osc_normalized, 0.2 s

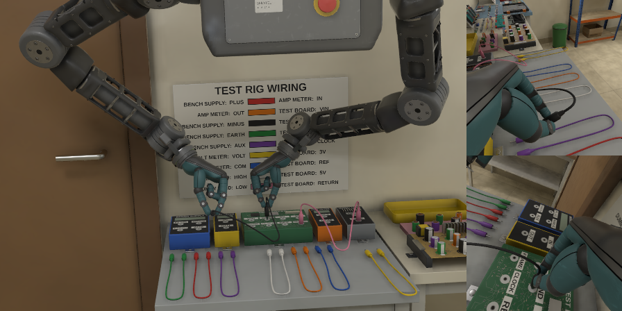R 355 25 89, -25 4 -97, 10 99 2, 0, tips 15 37 124, 16 52 125, 6 45 64, -10 42 57. L 161 164 139, -50 -1 -87, -1 100 0, 0, tips 15 -35 124, 16 -57 125, 7 -45 63, -10 -43 55. Base. Camera -1296 153 610, 97 -3 -23, -4 -100 -4

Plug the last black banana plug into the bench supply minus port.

[-0.007, -0.017, -0.063, 0.000, 0.000, 0.000, 1.00, 0.000, 0.000, 0.000, 0.000, 0.000, 0.000, 0.000, 0.000, 0.000, 0.000, 0.000, 0.000, 0.000, 0.000, 0.000, 0.000, 0.000, 0.000, 1.00, 0.000, 0.000, 0.000, 0.000, 0.000, 0.000, 0.000, 0.000, 0.000, 0.000, 0.000, 0.000, 0.000, 0.000, 0.000]
